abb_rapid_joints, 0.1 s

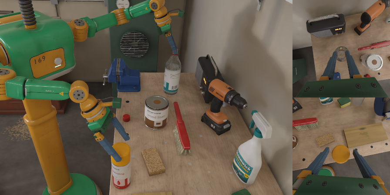R joints 96 14 -103 67 85 -53 -152, 534 -5 1066, 45 26 -85, 50 -87 0, 80. L joints 70 91 -43 82 -106 95 26, 338 520 1163, 32 27 -91, 63 -77 -1, 29. Torso joints 912. Camera 944 -365 1665, -53 61 -59, 74 67 3
T_ROB_R: MoveAbsJ [96.0,13.9,-103.0,67.5,85.5,-52.7,-151.6], vmax, fine, tool0;
T_ROB_R: g_MoveTo 80.0;
T_ROB_L: MoveAbsJ [69.9,91.3,-42.7,82.3,-106.0,94.9,26.1], vmax, fine, tool0;
T_ROB_L: g_MoveTo 28.8;
Set_torso [912.2];

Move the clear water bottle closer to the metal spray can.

T_ROB_R: MoveAbsJ [96.1,14.2,-103.0,68.0,85.4,-52.7,-151.4], vmax, fine, tool0;
T_ROB_L: MoveAbsJ [70.1,91.6,-42.5,83.1,-105.8,95.1,26.5], vmax, fine, tool0;
T_ROB_L: g_MoveTo 24.8;
